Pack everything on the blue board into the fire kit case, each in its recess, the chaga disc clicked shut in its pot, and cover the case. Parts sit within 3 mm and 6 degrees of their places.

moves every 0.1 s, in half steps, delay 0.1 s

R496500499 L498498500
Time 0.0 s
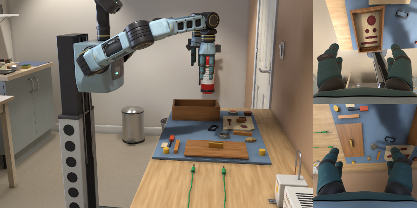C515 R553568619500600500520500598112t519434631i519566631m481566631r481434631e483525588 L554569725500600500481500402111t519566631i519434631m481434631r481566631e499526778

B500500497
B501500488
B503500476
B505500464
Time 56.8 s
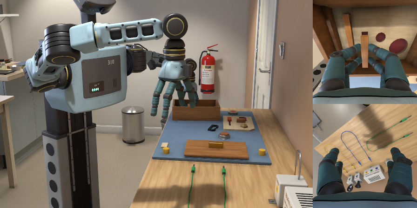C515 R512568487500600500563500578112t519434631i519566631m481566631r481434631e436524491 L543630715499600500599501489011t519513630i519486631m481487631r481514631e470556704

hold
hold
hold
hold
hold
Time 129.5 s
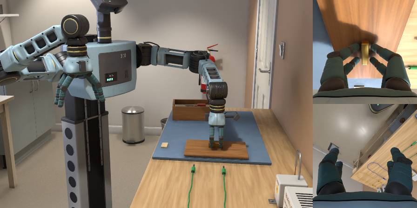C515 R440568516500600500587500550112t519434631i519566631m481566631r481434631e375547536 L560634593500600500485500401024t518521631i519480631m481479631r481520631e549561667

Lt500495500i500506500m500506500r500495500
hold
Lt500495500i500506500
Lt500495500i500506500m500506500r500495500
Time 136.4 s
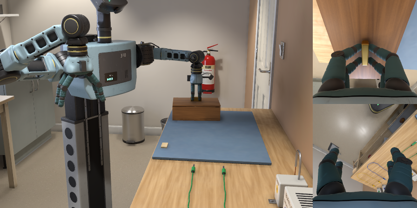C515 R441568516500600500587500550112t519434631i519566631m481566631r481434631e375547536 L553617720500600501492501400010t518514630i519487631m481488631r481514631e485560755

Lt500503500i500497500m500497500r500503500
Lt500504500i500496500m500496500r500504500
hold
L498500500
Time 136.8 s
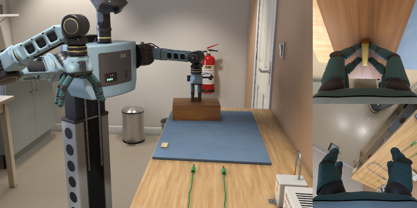C515 R441568516500600500587500550112t519434631i519566631m481566631r481434631e375547536 L553617720500600501492501400018t518518631i519483631m481483631r481518631e485560755

Li500497500m500497500
Lt500501500r500501500
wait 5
L498500500
hold
hold
hold
L498492500
L500482500t500507500i500494499m500494500r500507500
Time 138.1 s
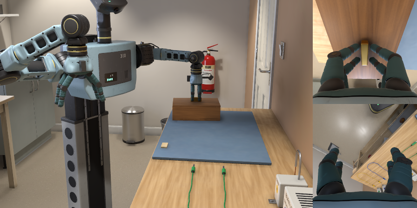C515 R441568516500600500587500550112t519434631i519566631m481566631r481434631e375547536 L552617720500600501492501400022t518519631i519481631m481481631r481519631e485560755

L500466502t500511500i500489499m500489500r500512500
L500448502i500490500
L498430501i500493500m500493500e504502499
L498418501e508488500
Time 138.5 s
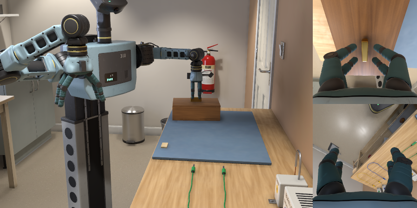C515 R441568516500600500587500550112t519434631i519566631m481566631r481434631e375547536 L552611720500600501492501400041t518529631i519472631m481472631r481529631e485559755

L498418501r500501500e510474501
L498426501e510464501
L498442500e510466502
L500458500e507470498
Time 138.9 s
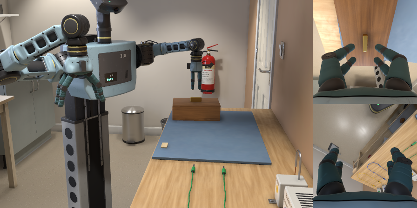C515 R441568516500600500587500550112t519434631i519566631m481566631r481434631e375546536 L552598720501600501492501400044t518530631i519470631m481470631r481531631e486555755

L500476500
hold
hold
hold
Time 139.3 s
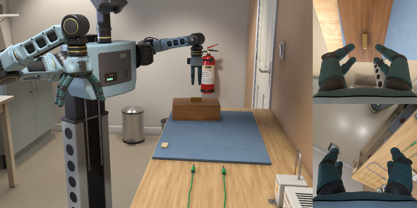C515 R441568516500600500587500550112t519434631i519566631m481566631r481434631e375547536 L552594719500600501492501400044t518530631i519470631m481470631r481531631e486553755

hold
hold
hold
hold
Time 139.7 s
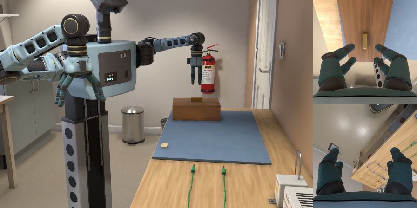C515 R441568516500600500587500550112t519434631i519566631m481566631r481434631e375547536 L552594720500600501492501400044t518530631i519470631m481470631r481531631e486553755

hold
hold
hold
hold
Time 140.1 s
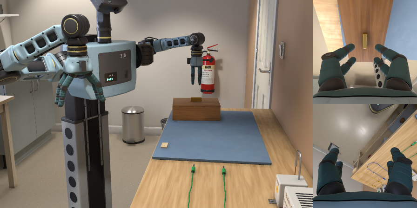C515 R441568516500600500587500550112t519434631i519566631m481566631r481434631e375547536 L552594720500600501492501400044t518530631i519470631m481470631r481531631e486553755

done
